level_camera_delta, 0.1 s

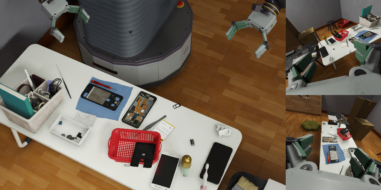R -294 1295 1216, 65 47 -60, -70 6 -72, 112. L 303 1276 1100, -63 43 -65, -72 -1 69, 112. Camera 1558, -3 82 58, 100 3 0

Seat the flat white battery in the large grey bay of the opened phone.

R500500500500500500500 L474520484501499498496
